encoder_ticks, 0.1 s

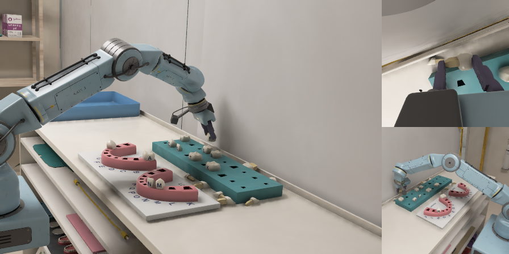R joints -7 58 19 56 -50 58 27, 788 162 69, 39 -7 -92, -17 -98 0, 45. Torso joints 494. Base. Camera -87 -1200 471, 50 84 -23, 87 -50 6
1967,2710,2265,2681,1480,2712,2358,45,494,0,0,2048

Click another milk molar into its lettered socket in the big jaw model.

1965,2695,2253,2705,1481,2706,2395,35,494,0,0,2048
